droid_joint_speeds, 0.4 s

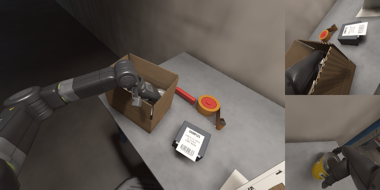R joints 89 105 -110 58 62 -48 71, 132 -900 105, -1 -9 -100, -13 -99 9, 96, tips 15 -12 123, 24 106 124, 6 106 126, -10 40 66, -21 39 60. L joints 69 30 -72 106 70 -71 0, 422 10 116, -4 12 -99, -32 94 13, 79, tips 15 -2 125, 24 -95 126, 7 -96 125, -10 -43 56, -22 -42 51. Torso joints 272. Base. Head 5 47. Camera 98 4 598, 64 6 -77, 9 -100 -1

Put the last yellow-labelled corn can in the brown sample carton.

[0.00, 0.00, 0.00, 0.00, 0.00, 0.00, 0.00, 0.21, 0.000, 0.039, 0.003, 0.000, -0.030, 0.004, 0.000, -0.035, 0.000, 0.000, 0.000, 0.000, 0.000, 0.000, 0.000, -0.01, 0.00, 0.00, 0.00, 0.00, 0.00, 0.00, 0.16, -0.001, 0.079, 0.005, 0.004, -0.049, 0.000, 0.000, -0.039, 0.002, 0.000, 0.000, 0.000, 0.000, 0.000, 0.000, 0.000, 0.000, 0.000, 0.000, 0.00, 0.00]
